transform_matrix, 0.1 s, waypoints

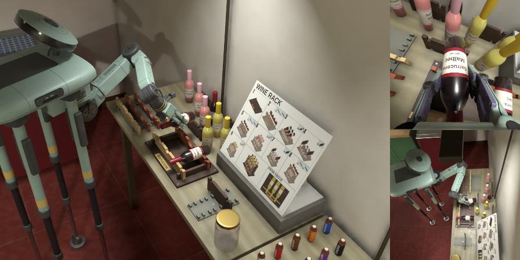R 490 -374 137, 57 -18 -80, -6 -98 18, 49. Base. Camera -630 -1403 1238, 61 51 -60, 65 -76 1
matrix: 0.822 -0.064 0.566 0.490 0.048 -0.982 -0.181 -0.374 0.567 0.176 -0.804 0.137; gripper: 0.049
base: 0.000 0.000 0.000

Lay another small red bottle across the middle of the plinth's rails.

matrix: 0.778 -0.175 0.603 0.468 -0.060 -0.977 -0.207 -0.398 0.625 0.125 -0.771 0.134; gripper: 0.038
